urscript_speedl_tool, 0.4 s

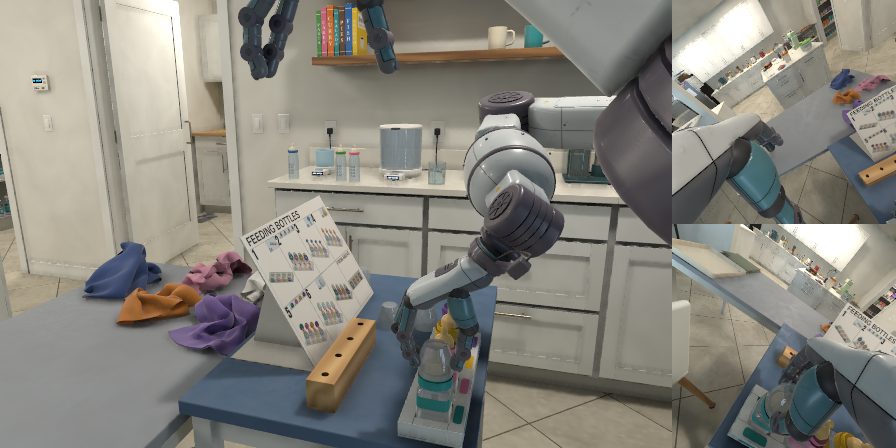R 147 407 733, 0 100 0, -94 0 34, 42, tips 22 25 153, 30 87 155, 6 88 155. L -13 -32 602, 0 100 0, 96 0 -29, 119, tips 22 14 152, 30 -130 154, 6 -130 154. Base. Camera 535, 0 25 97, 100 2 0

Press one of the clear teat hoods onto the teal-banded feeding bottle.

speedl(in_tool([-0.002, -0.001, 0.027, 0.00, 0.00, 0.00]), a=5) # right
rq_move(197) # right
set_thumb([0.002, 0.000, 0.000]) # right
set_index([0.000, 0.000, 0.000]) # right
set_middle([0.000, 0.000, 0.000]) # right
speedl(in_tool([0.000, 0.000, 0.000, 0.00, 0.00, 0.00]), a=5) # left
rq_move(0) # left
set_thumb([0.000, 0.000, 0.000]) # left
set_index([0.000, 0.000, 0.000]) # left
set_middle([0.000, 0.000, 0.000]) # left
set_base([0.000, 0.000, 0.000])
